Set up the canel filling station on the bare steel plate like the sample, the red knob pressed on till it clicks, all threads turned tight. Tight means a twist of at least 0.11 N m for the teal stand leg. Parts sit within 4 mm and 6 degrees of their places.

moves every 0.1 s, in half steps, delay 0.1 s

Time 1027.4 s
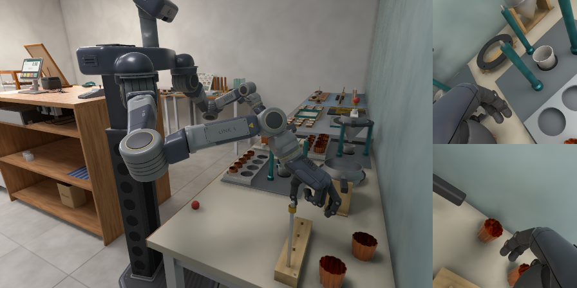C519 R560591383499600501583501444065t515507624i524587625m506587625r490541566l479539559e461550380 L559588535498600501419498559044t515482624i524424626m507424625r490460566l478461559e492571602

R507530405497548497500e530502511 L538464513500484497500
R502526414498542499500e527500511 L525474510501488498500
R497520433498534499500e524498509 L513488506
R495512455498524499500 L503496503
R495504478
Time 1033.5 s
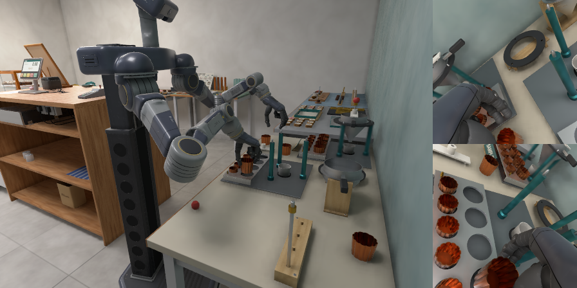C519 R529599479500600499591500542045t515516624i524577625m506577625r490543556l478541551e480560394 L570579539499600501412499547044t515482624i524424626m507424625r490460566l478461559e501564602

hold
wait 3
R497500497
hold
R498498499
hold
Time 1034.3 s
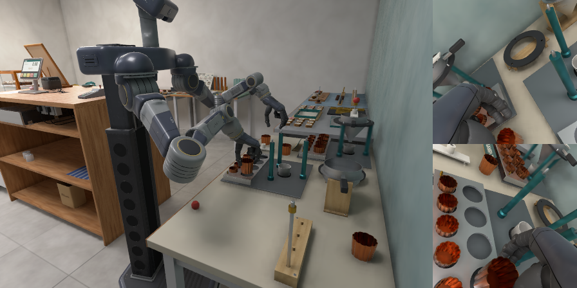C519 R530600479500600499591500542045t515516624i524577625m506577625r490543556l478541551e479560394 L570579539499600501412499547044t515482624i524424626m507424625r490460566l478461559e501564602

R498500499500498500500
R500508500502498501500
R500516500503498505500
R498520499
R498524499
R498524499
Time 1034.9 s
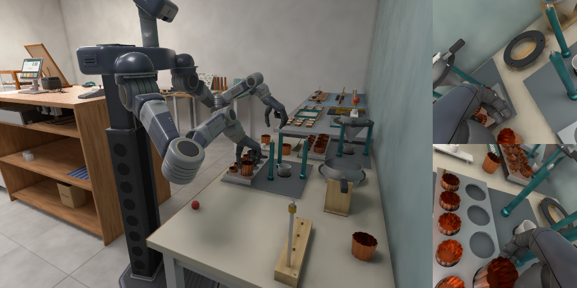C519 R530603479497600501590502544045t515516624i524577625m506577625r490543556l478541551e478561394 L570579539499600501412499547044t515482624i524424626m507424625r490460566l478461559e501564602

R497520500t500510499i500495500m500495499
R497512500t500503500i500498500m500498500
Rt500499500i500501500m500501500
Rt500498500i500502500m500502500
Rt500497500i500504500m500504500
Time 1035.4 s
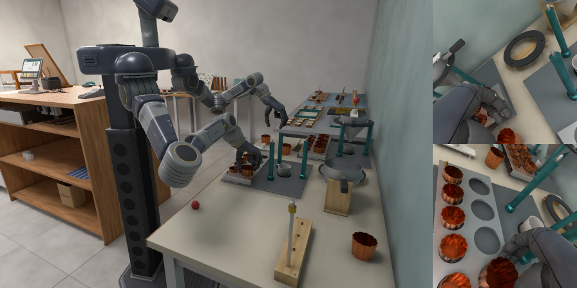C519 R530607479498600501590502543047t515515624i524577626m506577626r490543556l478541551e476563395 L570579539499600501412499547044t515482624i524424626m507424625r490460566l478461559e501564602

Rt500496500i500504500m500505500
Rt500495500i500506500m500506500r500500503l500500503
Rr500499504l500499503
Rr500498507l501498506
Rr500499504
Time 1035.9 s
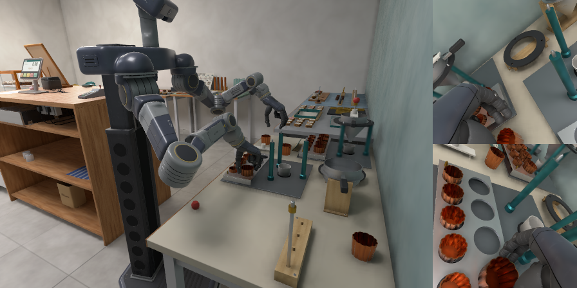C519 R530607479498600501590502543060t515509624i524584626m506584626r490542558l478541553e476563395 L570579539499600501412499547044t515482624i524424626m507424625r490460566l478461559e501564602

Rr500500504l500500503
Rr500500502l500500502
Rr500500502
Rr500500502
Rr500499501l500500501
R498496499r500499501
R498482499e510486498
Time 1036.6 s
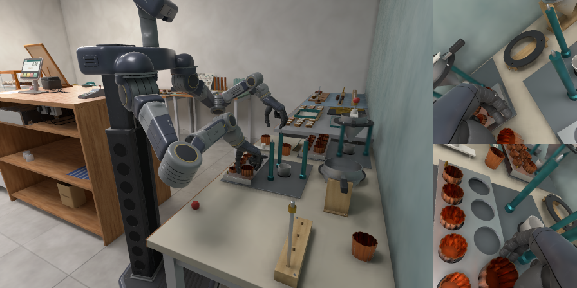C519 R530607479498600501590502543061t515509624i524585626m506585626r490541565l478539559e476563394 L570579539499600501412499547044t515482624i524424626m507424625r490460566l478461559e501564602

R496464499
R487444494
R481432485500502500500t500498500i500502500m500502500
R486430463500510500500
R500438443503518500500m500502500e477470468
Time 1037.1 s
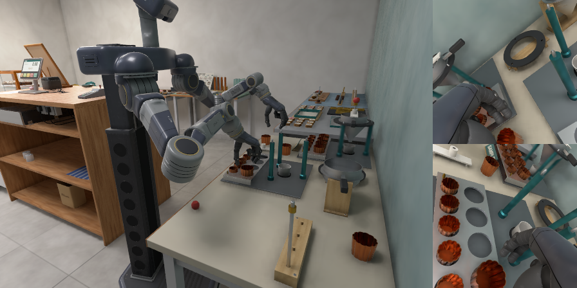C519 R528596477498600501590502543062t515508624i524585626m506585626r490540566l478539559e478558392 L570579539499600501412499547044t515482624i524424626m507424625r490460566l478461559e501564602

R523462424503528500500e465480467
R545486413504536498500e459496475
R554498407504538498500e460504483
R556500409504538498500e467502486
R554500410504538498500
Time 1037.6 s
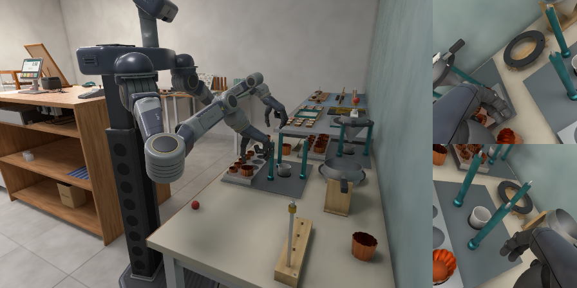C519 R536587457500600505599500517065t515507624i524587626m506587626r490540566l478539559e469555385 L570579538499600501412499547044t515482624i524424626m507424625r490460566l478461559e501564602

R554500410504540498500
R554498410504540498500
R554498410503538497500e497496497
R554500410503538497500e504492498
R554498410504538498500e512494502
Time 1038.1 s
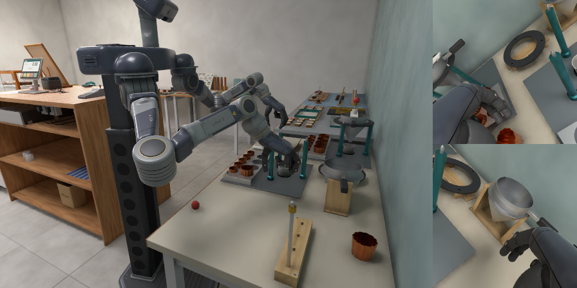C519 R551587432503600508598499480065t515507624i524587626m506587626r490540566l478539559e464555384 L570579538499600501412499547044t515482624i524424626m507424625r490460566l478461559e501564602

R554498410504538498500e517494504
R554498410503540497500e522492505
R553498412503540497500e528488507
R553498412503538497500
R554498410503538497500
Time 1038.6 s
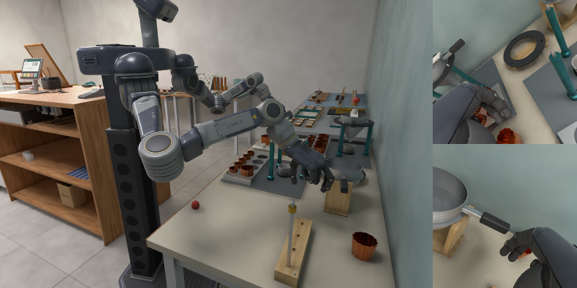C519 R567587407508599510584499445065t515507624i524587626m506587626r490540566l478539559e469553384 L570579538499600501412499547044t515482624i524424626m507424625r490460566l478461559e501564602

R554500410504538498500
R553510415504536498500
R554522420503532497500e550482525
R549538436500522497500
R539550455500514497500
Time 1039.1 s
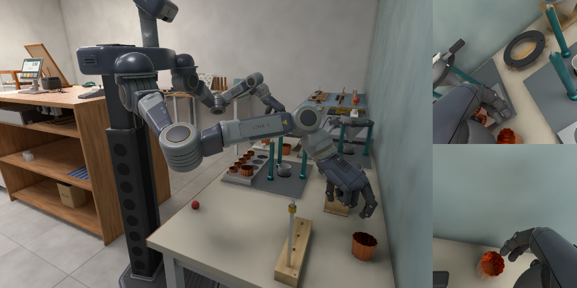C519 R582590383513599511561501420065t515507624i524587626m506587626r490540566l478539559e481549389 L570579538499600501412499547044t515482624i524424626m507424625r490460566l478461559e501564602

R526548474
R516534487
R507518495
hold
hold
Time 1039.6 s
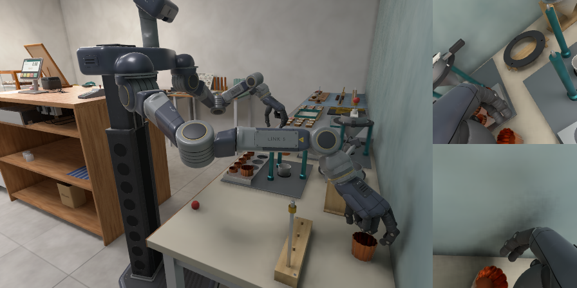C519 R589600375514598510555500417065t515507624i524587626m506587626r490540566l478539559e487550395 L570579538499600501412499547044t515482624i524424626m507424625r490460566l478461559e501564602

hold
hold
hold
R497498503
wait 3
R499516502
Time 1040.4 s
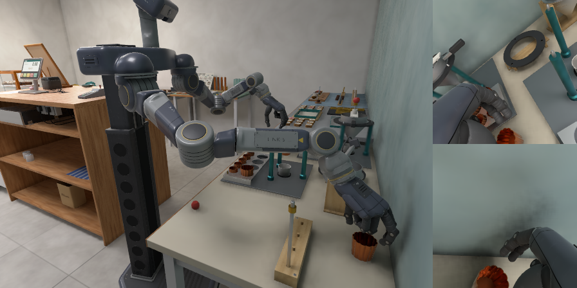C519 R589600375514598510556500417065t515507624i524587626m506587626r490540566l478539559e487550395 L570579538499600501412499547044t515482624i524424626m507424625r490460566l478461559e501564602

R497534503t500504500i500497500m500496500
R497540503t500505500i500496500m500495500
R499534502t500505500i500496500m500495500
R497520500t500504500i500496500m500495500
R497506500t500504500i500495500m500495500
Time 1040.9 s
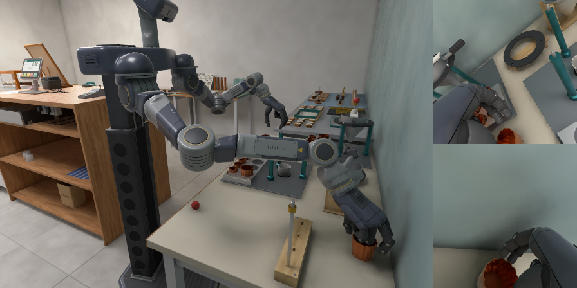C519 R589608376514598510556500417057t515511624i524583626m506583626r490540566l478539559e487553397 L570579538499600501412499547044t515482624i524424626m507424625r490460566l478461559e501564602

Rt500504500i500495500m500495500
Rt500504500i500495500m500494500
Rt500499500i500494500m500499500
Rt500500499i500499500m500499500
Rt500506500i499498500m500497499
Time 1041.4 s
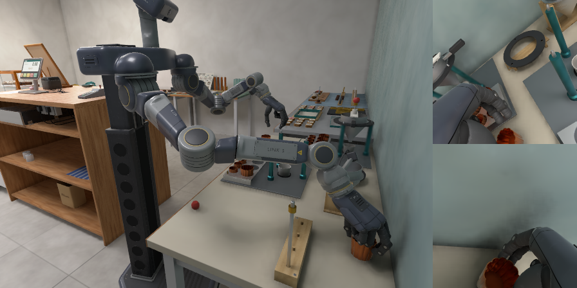C519 R589609376514598510556500417048t515514625i524576626m506577626r490540566l478539559e487554397 L570579538499600501412499547044t515482624i524424626m507424625r490460566l478461559e501564602

Rt501513499i499497499m500494498r500500497l501500498
R497494500t501515499i499494499m500493498
R496478502t501513498r500500497l501500497
R492458504t501514498i499493499m500492498r500500497e497480487
R477436515l500500498
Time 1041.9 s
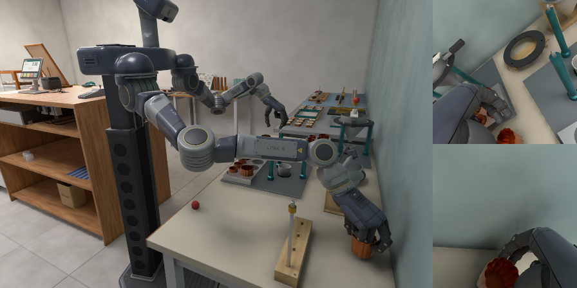C519 R589607376514598510556500417046t515516624i524576626m506576625r490540563l479539557e487553397 L570579538499600501412499547044t515482624i524424626m507424625r490460566l478461559e501564602

R462422531500496500500r500500497l500500498
R452432554499488502500
R447448575499478502500r500500497l500501498e461500471
R444464591502472501500e460506476
R443472596502468501500r499501498l500501498e464512484
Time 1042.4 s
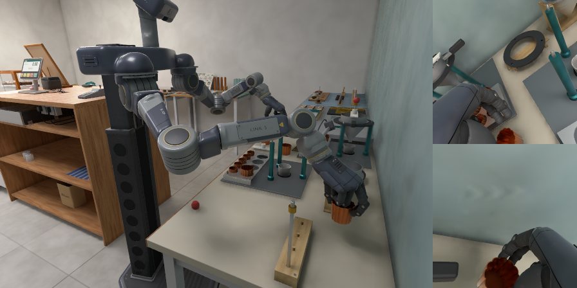C519 R578590390513599510565499424046t515516624i524576625m506576625r491540559l479540554e478551389 L570579538499600501412499547044t515482624i524424626m507424625r490460566l478461559e501564602

R444478599502466501500e470512489
R442480600502468501500e476510491
R442478600500468500500t500514498r500501499l500501498e482508493
R444478599500466500500e488504496
R444478599502466501500e496502499
